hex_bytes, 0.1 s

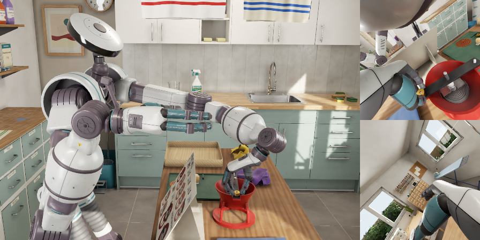R 26 219 880, 87 6 50, 50 -3 -87, 119, tips 21 -14 152, 30 130 154, 6 130 155. L 234 631 1286, -1 100 0, 100 1 -9, 18, tips 22 -38 153, 35 -76 155, 9 -77 154. Base. Camera 1612, 0 26 97, 100 -1 0

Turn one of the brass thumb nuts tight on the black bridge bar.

8008008008008008000008008008008008008008008008007FF8017FB7F88066B0D75800800800800800800800800800800800800
